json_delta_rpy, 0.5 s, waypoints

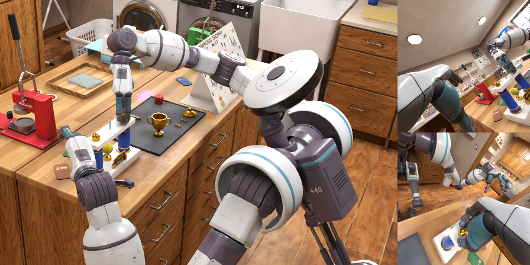R 694 77 177, 0 0 -100, -61 80 0, 23, tips 22 36 153, 34 80 154, 9 79 155. L 566 432 221, 69 -31 -66, -60 27 -75, 119, tips 21 14 152, 30 -130 154, 6 -130 154. Base. Camera -404 1302 1081, 47 -73 -51, -81 -58 8

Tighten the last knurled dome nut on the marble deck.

{"right": {"position": {"x": -2.4, "y": -1.2, "z": -0.1}, "rotation": {"roll": -0.2, "pitch": 0.0, "yaw": -32.1}, "grip": 0.00, "thumb": {"thumb_x": 2.3, "thumb_y": 26.2, "thumb_z": -7.6}, "index": {"index_x": -1.8, "index_y": -13.2, "index_z": -2.8}, "middle": {"middle_x": -1.0, "middle_y": -13.5, "middle_z": -4.9}}, "left": {"position": {"x": -0.8, "y": -1.2, "z": 1.0}, "rotation": {"roll": 0.0, "pitch": -0.1, "yaw": 0.0}, "index": {"index_x": 0.0, "index_y": 0.1, "index_z": 0.0}, "middle": {"middle_x": 0.0, "middle_y": 0.1, "middle_z": 0.0}}, "base": {"forward": 0.0, "left": -0.1, "turn_left": 0.0}}
